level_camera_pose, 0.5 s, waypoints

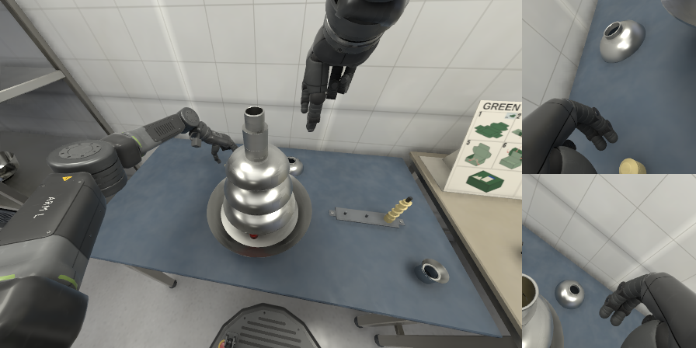R 85 158 288, -1 100 1, 15 -1 99, 42, tips 15 18 124, 24 75 125, 7 76 125, -10 41 64, -22 40 56. L -160 499 551, 0 100 0, -94 0 -34, 47, tips 15 -16 124, 24 -78 126, 6 -78 125, -10 -41 66, -22 -39 60. Base. Head 10 39. Camera 559, -2 74 68, 100 2 0
R521540322499600501515499599042t500500500i500500500m500500500r500500500l500500500 L460625388500600500406500466047t500500500i500500500m500500500r500500500l500500500 B500500500 E500500

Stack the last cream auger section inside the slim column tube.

R565569322499600500554500584042r500500502l500500503
